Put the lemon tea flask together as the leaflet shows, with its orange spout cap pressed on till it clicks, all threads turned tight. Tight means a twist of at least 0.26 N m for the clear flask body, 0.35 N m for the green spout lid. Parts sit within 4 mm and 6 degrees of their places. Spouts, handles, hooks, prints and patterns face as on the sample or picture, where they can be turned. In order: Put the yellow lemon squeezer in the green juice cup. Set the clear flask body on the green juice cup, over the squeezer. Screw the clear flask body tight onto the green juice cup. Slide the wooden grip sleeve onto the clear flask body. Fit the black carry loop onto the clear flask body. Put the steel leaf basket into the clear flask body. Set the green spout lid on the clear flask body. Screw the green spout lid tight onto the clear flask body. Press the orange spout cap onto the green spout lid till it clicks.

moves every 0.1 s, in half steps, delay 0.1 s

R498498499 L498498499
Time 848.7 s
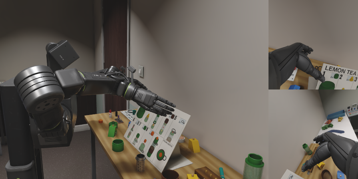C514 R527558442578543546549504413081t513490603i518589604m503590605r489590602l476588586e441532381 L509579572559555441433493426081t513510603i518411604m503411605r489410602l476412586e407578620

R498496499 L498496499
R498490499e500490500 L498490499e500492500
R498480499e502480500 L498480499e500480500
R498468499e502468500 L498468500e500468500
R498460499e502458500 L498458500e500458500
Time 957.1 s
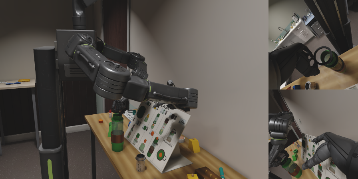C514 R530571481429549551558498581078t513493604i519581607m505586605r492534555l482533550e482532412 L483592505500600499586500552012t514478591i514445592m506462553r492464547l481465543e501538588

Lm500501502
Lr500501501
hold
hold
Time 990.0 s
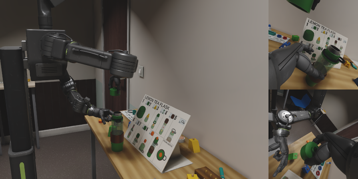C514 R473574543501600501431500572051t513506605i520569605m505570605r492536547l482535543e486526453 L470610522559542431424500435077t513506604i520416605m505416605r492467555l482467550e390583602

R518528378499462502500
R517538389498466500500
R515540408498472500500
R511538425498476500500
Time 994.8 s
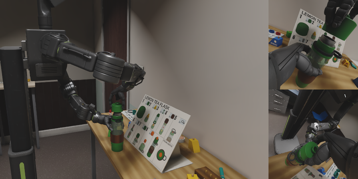C514 R478586513499600500411499546051t513506605i520569605m505570605r491536547l482535543e477526437 L478615513559541431424500435056t513494605i520427605m505426605r492467550l482466545e393586589

R496512501501500496500
R494526499503500495500
R494532499503500495500 Lr499499499l500499499
R494530501
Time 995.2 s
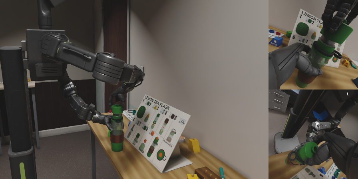C514 R478589513501600501411500546051t513506605i520569605m505570605r491536547l482535543e476528437 L478615513559541431424500435056t513494605i520427605m506426605r492466549l482466544e393586589

R496526501
R496522501
R498512500 Lr500499499
hold
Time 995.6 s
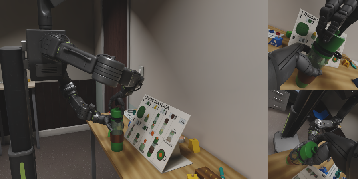C514 R478593513501600502411500546051t512506605i520569605m505570605r491536547l482535543e476529437 L478615513559541431424500435056t513494605i520427606m506426605r491466548l482465543e393586589

R498502500
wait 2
R498500500500532500500t502529495i499486498m500485496 Lt502471495i499515499m499516497r500499500
R499502502500568500500t502531494i499485498m500484496 Lt502469494i499516499
R499502502500602500500 Lt502468494m499517497
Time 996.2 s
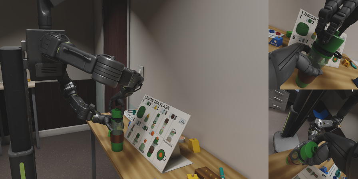C514 R478593513501600501416501554050t512506605i520569605m505569605r491536547l482535543e474529434 L478615513559540430424500435055t513494605i520427606m505426605r492465547l482465543e393586589

R498502500502620500500i498485498
R500502500502628501500
R500502500502628501500
R500502500502622501500
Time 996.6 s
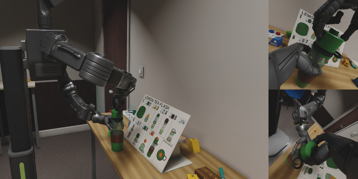C514 R478594513502600500471501596050t512507605i520569605m506570605r491536547l482535543e465525424 L478615513559540430424500435055t513494605i520427606m505426605r492464547l482465543e393586589

R498502500502618501500
R498502500504610501500
R499502502504600499500
R500500502504576499500
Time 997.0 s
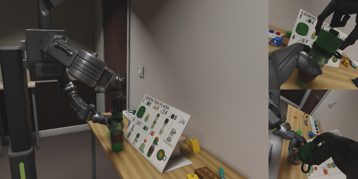C514 R478594513500600499538500592050t512507605i520569605m506570605r491536547l482535543e462526421 L478615513559540430424500435055t513494605i520427606m505426605r492464547l482465543e393586589

R500500502504546499500
hold
R498500500
hold
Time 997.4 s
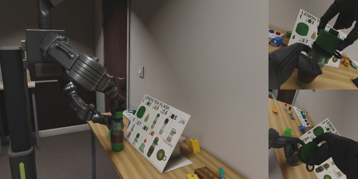C514 R478594513501600501561499579050t512506605i520569605m506570605r491536547l482535543e462528422 L478615513559541431424500435055t513494605i520427606m505426605r492464547l482465543e393586589

Rt504531494
Rt502516499i499492500m500491499
Rt499500500i500499500m500499500
R498500500500502498500t500499500i500501500m500501500
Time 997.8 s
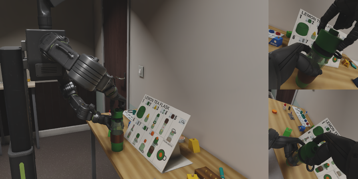C514 R478594513501600501561499579052t512506605i520570606m506570605r491536547l482535543e462528422 L478615513559540431424500435055t513494605i520427606m505426605r492464547l482465543e393586589

Rt500499500i500502500m500502500
R496498499500496500500t500499500i500502500m500502500
R496494499498482500500t500498500i500503500m500503500
R496494499496458501500t500493500i500508500m500508500r500500502l500500501
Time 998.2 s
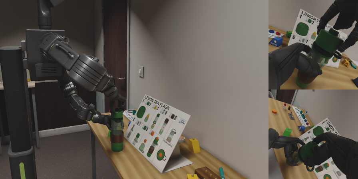C514 R478594513501600500559499581057t512503604i520573605m506573605r491536547l482535543e462527422 L478615513559540431424500435055t513494605i520427606m505426605r492464547l482465543e393586589

R496496499496430501500t500492500i500509500m500510500r500499503l501498503
R496498499498406500500t500494500m500507500r500498506l500498504
R498498500500392500500t500498500l500499502
R500496502502384500500i499501500r500500503l500500501
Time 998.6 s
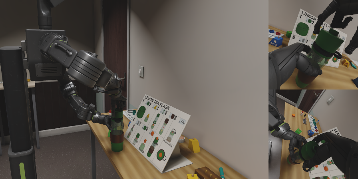C514 R478594512501600498513502599073t512496604i521581606m506582605r491534552l482533547e462524422 L478615513559541431424500435055t513494605i520427606m505426605r492464547l482465543e393586589

R501496504502378501500r500500503l500500501
R499494506502374501500r500500502
R497494505502372501500l500500501
R495496503500370502500r500500501l501500501e561526574
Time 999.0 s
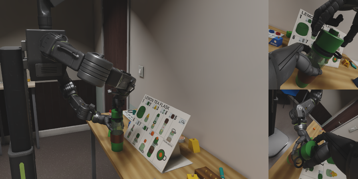C514 R479593512501600500443501582073t512496605i520582606m506582605r491534555l482533548e470528429 L478615513559541431424500435055t513494605i520427606m505426605r492464547l482465543e393586589

R495498503500370500500l501500501e566516587
R495498503498370500500l500500501e570494594
R497498503498372500500l500500502e571466600
R496498501498374499500e572430612
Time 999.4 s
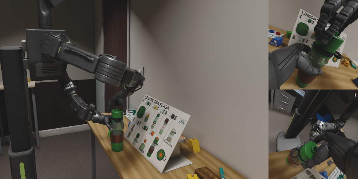C514 R478593513501600502402500519073t512496605i520582606m506582605r491534555l482533549e481528444 L478615513559540431424500435055t513494605i520427606m505426605r492464547l482465543e393586589

R500498500498378499500e566406622
R500498498497380497500e553394629 Le502500500
R501496496495378497500e537400631
R499496496495374497500e522414626
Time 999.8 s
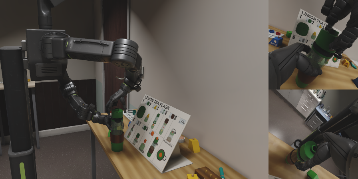C514 R478593513500600502414501448073t512496605i520582606m506582605r491534555l482533550e491511465 L478615513560540431424500435055t513494605i520427606m505426605r492464547l482465543e393586589

R500496498497372497500e508416628
R500500498498380499500e496420622
R500500498498396499500e490434597
R498502499498426499500
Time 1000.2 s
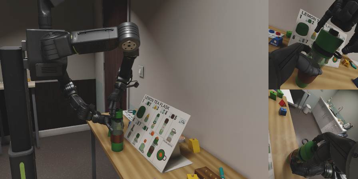C514 R478593513500600501470501405073t512496605i520582606m506582605r491534555l482533550e491498485 L478615513560540431424500435055t513494605i520427606m505426605r492464547l482465543e393586589

R498500500498460499500
R498500500
R498500500500496500500 Lt501469494i498516499m501517497
hold
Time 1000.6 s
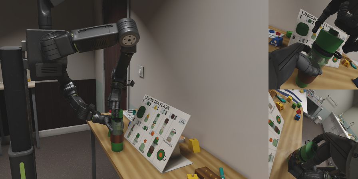C514 R478594513500600501488501401073t512496605i520582606m506582605r491534555l482533550e491496489 L478615513559540431424500435055t513494605i520427606m505426605r492464547l482465543e393586589

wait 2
R498496500t500505500i500496500m500495500
hold
R498496500i500496500
Rt500504500i500496500m500495500
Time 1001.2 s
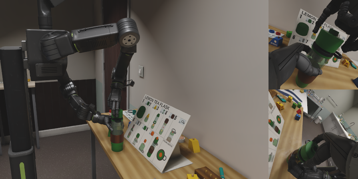C514 R478593513500600501488501401065t512500605i520578606m506578605r491534555l482533550e491496488 L478615513559541431424500435055t513494605i520427606m506426605r492464547l482465543e393586589

Rt500504500i500496500m500495500
Rt500504500i500496500m500495500
Rt500504500i500496500m500495500
Rt500504500i500496500m500495500
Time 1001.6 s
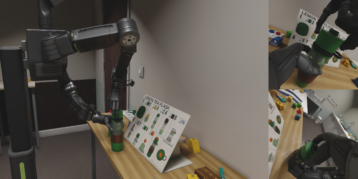C514 R478593513500600501488501401055t512505605i519573606m506572606r491534555l482533550e491496488 L478615513559540431424500435055t513494605i520427606m506426605r492464547l482465543e393586589

Rt500504500i500496500m499500500
Rt500499500i501500500m500501500
Rt501511500i500496500m500494499r500500499l501500499
Rt501522497i499490499m500487497r500500497l501500498
Rt502532494i499485498m499484496
Ri499485498l500500498
Rt502531493i499484498m500483496r500500498l500500498
Rr500500498
Rr500500498l501500498
hold
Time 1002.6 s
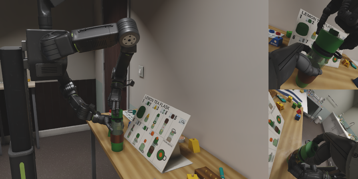C514 R478593513500600501488501401050t513508604i520570605m505571605r492534551l483533546e491496488 L478615513559541431424500435055t513494605i520427606m506426605r492464547l482465543e393586589

Rr500500498l500501498
R496498501500506500500
R496498501500532500500
R496498501500566500500r500501498l500501498e505510468
R498498500500600500500
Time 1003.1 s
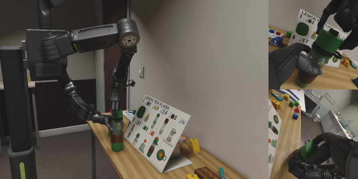C514 R478593513500600501471501404050t513508604i520570605m506571605r492534549l482534544e491497486 L478615513559540431424500435055t513494605i520427606m506426605r492464547l482465543e393586589

R498500499500620500500e504518437
R498500499500630500500
R498500500502634500500i498484498r500501499e495538392
R496500501502634500500e485558368
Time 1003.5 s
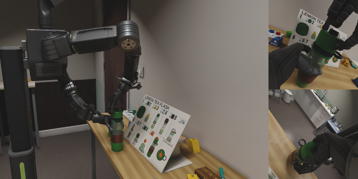C514 R478594513501600501413501450050t512508604i520570605m506571605r492535548l482535543e491501473 L478615513559541430424500435055t513494605i520427606m506426605r492464547l482465543e393586589

R498500500502634501500e473570358
R498500499500634502500e456572356 Le501496498
R500500498500634500500
R498500499500634500500e436538377
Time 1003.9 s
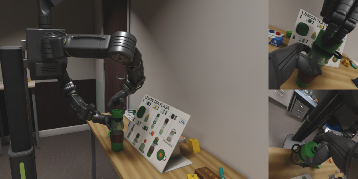C514 R478594513501600500404501529050t512508604i520570605m506571605r492535547l482535543e485512448 L478615513559541430424500435055t513494605i519427606m506426605r492464547l482465543e393585589

R498500500502634500500
R497500503502634500500
R498500500502634500500e432512420
R496500501502626500500e434520431
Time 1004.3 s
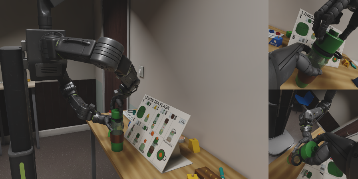C514 R478594512501600499465502594050t513508604i520571605m506571605r492535547l482535543e473515431 L478615513559540430424500435055t513494605i520427606m506426605r492464547l482465543e393586589

R496500501502618500500e439530442
R497500503502612500500
R497500503501610498500
R497500503501600498500
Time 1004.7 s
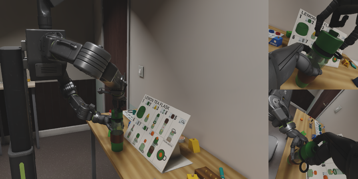C514 R478594512499600498524502597050t512508604i520571605m506571605r492535547l482535543e465520423 L478615513559540430424500435055t513494605i520427606m506426605r492464547l482465543e393585589

R499498504501588498500
R499498504501560498500
R499498504501532498500
hold
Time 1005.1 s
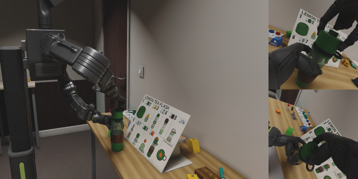C514 R478594513500600500561500579050t513508604i520570605m506571605r492535547l482535543e465523424 L478615513559541430424500435055t513494605i520427606m506426605r492464547l482465543e393586589

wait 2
Rt502527495i498486498m499486497r500501500 Lt502468494m499516497
Rt501511499i499494499m500494499
R498498500500502498500t500499500i500501500m500501500r500499500
R498498500500500498500t500499500r500499500
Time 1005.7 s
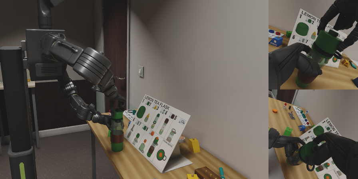C514 R478594513500600500562500579052t513506604i520571605m505571605r492536547l482535543e465523424 L478615513559541430424500435055t513494605i520427606m505426605r492464547l482465543e393585589

R498496500500490500500t500499500i500502500m500502500
R498494499500474502500t500499500i500502500m500502500
R498496499499446502500t500496500i500505500m500504500
R496498499498420500500t499491500i500509500m500509500r500498502l501498502
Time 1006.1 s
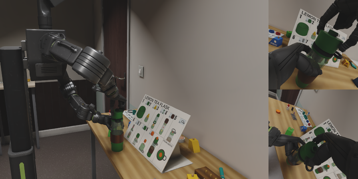C514 R478594512499600499550501587058t513504604i520574605m506574605r492535547l482535543e464522423 L478615513559541431424500435055t513494605i519427606m505426605r492464547l482465543e393585589

R496498501500402500500i500509500m500510500r500499505l500498505
R499496502502394500500t500495500i500506500m500507500r500499504l500499503
R501496504504388499500i500501500m500501500l500500502
R499496504504380499500r500501503l500500501
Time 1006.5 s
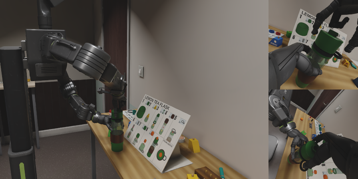C514 R478594512500600498491502600074t512496604i520583605m506583605r492534551l482533546e467519425 L478615513559541431424500435055t513494605i519427606m505426605r492464547l482465543e393586589

R497496505502374501500t500501500r500500504
R495496505502372501500r499501503l500500501
R495496503500372502500r500500502l500500501e564508581
R494498501500372500500r500500501l500500501
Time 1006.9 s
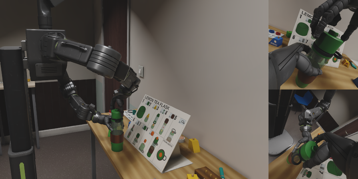C514 R479594512501600500425500566072t513497604i520582605m506582605r492534555l482533548e476521435 L478615513559541431424500435055t513494605i519427606m505426605r492464547l482465543e393586589

R496496501500372500500l500500501e562494598
R494498501498372500500l501500502e560474607
R496498501498372500500e560444623
R496498501498372499500e550424632
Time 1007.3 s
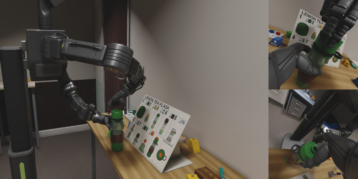C514 R478593513500600502401500486072t513497604i520582605m506582605r492534555l482533550e487517452 L478615513560540431424500435055t513494605i519427606m505426605r492464547l482465543e393586589

R498498500497372497500e538420633
R498498499497372497500e523418630
R500498498498370499500e511432623
R500498498498372499500e500438613
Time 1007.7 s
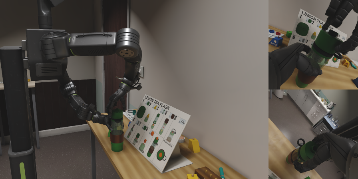C514 R478593513500600502431501427072t513497604i520582605m506582605r492534556l482533550e492503474 L478615513560540431424500435055t513494605i519427606m505426605r492464547l482465543e393586589

R500500498498386499500e495454590
R498502499498406499500
R496502499498440499500
hold
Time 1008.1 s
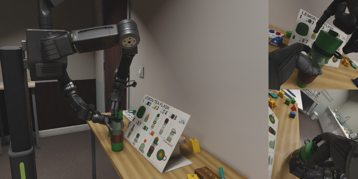C514 R478594513499600501484501401072t513497604i520582605m506582605r492534556l482533550e491497487 L478615513560540431424500435055t513494605i519427606m505426605r492464547l482465543e393586589

hold
hold
hold
Rt500503500i500498500m500498500
R497500503t500506500i500495500m500495500
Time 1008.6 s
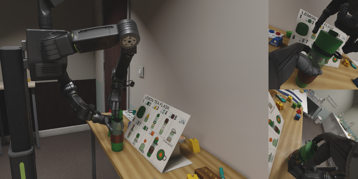C514 R478594512499600501488501401071t513497604i520581605m506581605r492534556l482533550e491497487 L478615513559540431424500435055t513494605i519427606m505426605r492464547l482465543e393586589

Ri500495500
Rt500505500i500495500m500495500
R496498501t500505500i500495500m500495500
Rt500505500i500495500m500495500
